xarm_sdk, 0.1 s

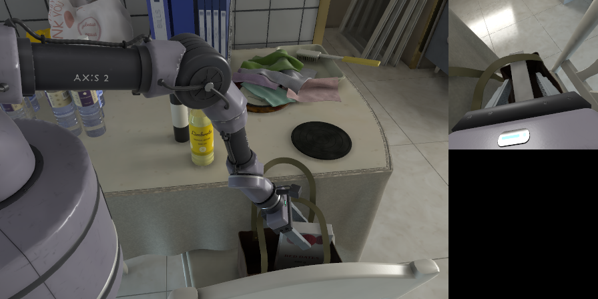R 528 -319 676, 33 -53 -78, -84 -54 1, 65. Camera -29 -483 1450, 59 46 -66, 61 -79 0
arm.set_servo_cartesian([528.2, -319.0, 675.6, 179.6, -38.6, -57.0])
arm.set_gripper_position(502)

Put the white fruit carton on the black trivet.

arm.set_servo_cartesian([531.9, -323.9, 665.9, 179.9, -38.8, -57.1])
